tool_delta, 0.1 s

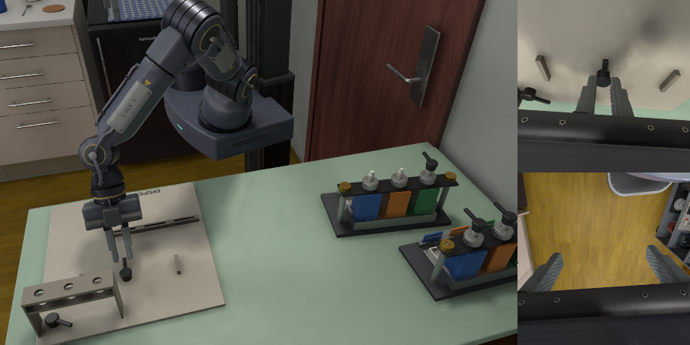R -462 471 1425, 0 100 0, 47 0 -88, 110. L -284 722 631, 14 89 -42, 95 0 31, 18. Base. Camera 775, 0 62 78, 100 -1 0

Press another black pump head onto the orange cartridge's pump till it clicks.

R500500500500500500500 L489500502500519500527 B500500500
